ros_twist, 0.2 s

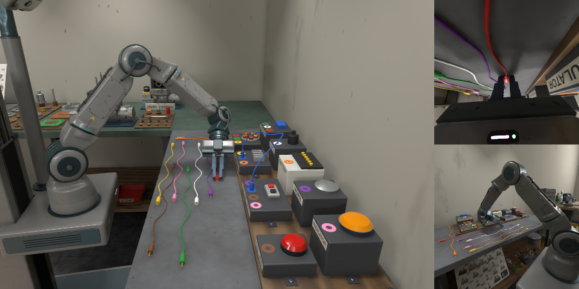R 539 -42 16, -16 -69 -71, 97 -24 0, 11. Camera 366 -942 495, 17 91 -37, 98 -19 0

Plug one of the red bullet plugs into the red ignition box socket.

twist: {linear: {x: 0.000, y: -0.001, z: 0.000}, angular: {x: 0.00, y: 0.00, z: 0.00}}
gripper: {position: 0.000}
